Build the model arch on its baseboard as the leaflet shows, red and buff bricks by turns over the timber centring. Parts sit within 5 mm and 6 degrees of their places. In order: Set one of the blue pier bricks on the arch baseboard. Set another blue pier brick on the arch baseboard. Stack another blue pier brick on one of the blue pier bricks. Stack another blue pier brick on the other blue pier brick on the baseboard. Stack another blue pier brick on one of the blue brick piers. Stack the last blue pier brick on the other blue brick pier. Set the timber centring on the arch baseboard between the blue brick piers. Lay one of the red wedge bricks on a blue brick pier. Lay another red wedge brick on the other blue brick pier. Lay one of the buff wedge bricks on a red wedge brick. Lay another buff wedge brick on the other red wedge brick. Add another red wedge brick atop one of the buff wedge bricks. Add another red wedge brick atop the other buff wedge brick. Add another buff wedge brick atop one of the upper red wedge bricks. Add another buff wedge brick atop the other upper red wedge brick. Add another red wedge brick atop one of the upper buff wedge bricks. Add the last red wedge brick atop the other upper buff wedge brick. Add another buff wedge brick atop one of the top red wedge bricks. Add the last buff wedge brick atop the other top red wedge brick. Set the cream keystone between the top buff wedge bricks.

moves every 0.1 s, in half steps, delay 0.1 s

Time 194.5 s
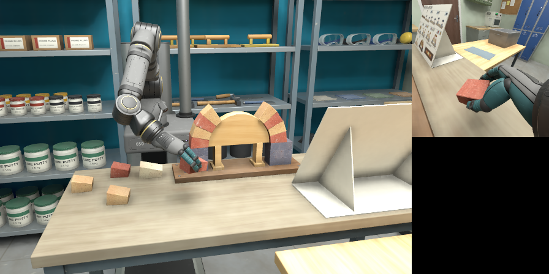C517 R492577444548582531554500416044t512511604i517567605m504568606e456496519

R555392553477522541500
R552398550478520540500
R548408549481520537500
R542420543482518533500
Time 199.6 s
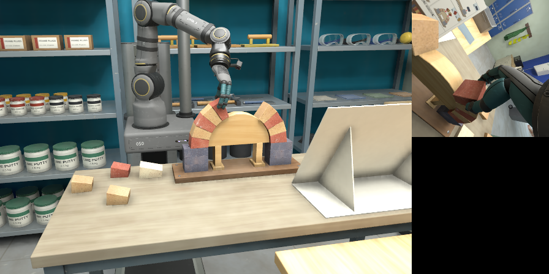C517 R511549487478597494519498402053t512506605i517572605m503572606e450481555

R428466497500530503500
R405494495500554506500
R401516493502576507500m500501499
R405530492503590511500
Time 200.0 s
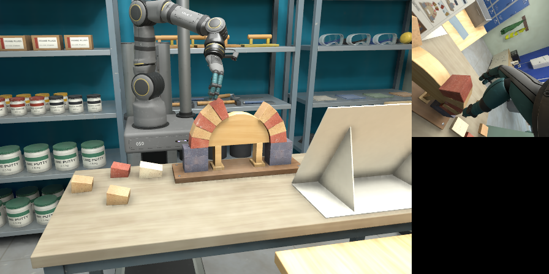C517 R504543487477597497507499400070t512497605i517581605m503580606e446481557

R411536492503598511500t500501500
R412540493504602513500
R412542493506602511500
R412544493507602510500
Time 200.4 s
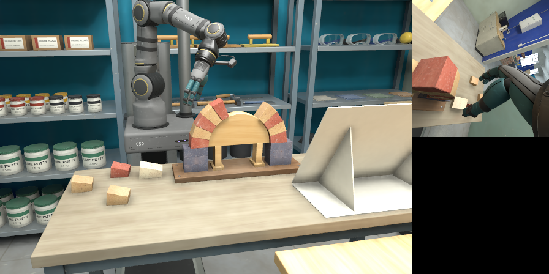C517 R488548486474596513455499411070t512498605i517581605m503581605e453481553

R414546492507602510500e561518459
R414546492509602508500
R412546493510602507500
R412544493510602504500
